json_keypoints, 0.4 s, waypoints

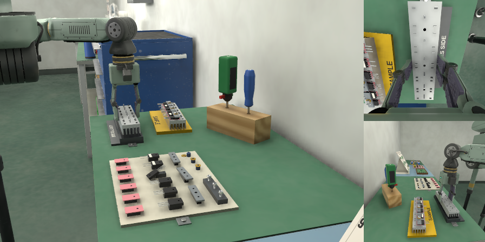R 492 169 821, 0 0 -100, -100 -4 0, 50. Base. Camera 426 -913 1130, 20 93 -30, 98 -22 -1
{"arm": {"points": [492.3, 168.8, 941.2, 526.9, 169.9, 821.1, 457.3, 167.3, 821.2]}, "base": [0.0, 0.0, 0.000]}

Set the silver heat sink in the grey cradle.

{"arm": {"points": [491.9, 168.7, 934.3, 521.7, 169.6, 814.3, 461.9, 167.4, 814.3]}, "base": [-0.1, 0.1, 0.000]}
